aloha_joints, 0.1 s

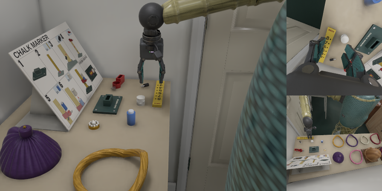R joints 103 24 72 100 92 77 -84, 755 13 116, 13 -7 -99, 37 93 -2, 60. Torso joints 566. Camera -90 351 518, 83 -30 -47, -34 -94 1
[1.805, 0.425, 1.254, 1.741, 1.597, 1.352, -1.471, 0.54, 0.566]

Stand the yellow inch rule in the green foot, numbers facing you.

[1.777, 0.464, 1.239, 1.678, 1.553, 1.329, -1.515, 0.54, 0.566]
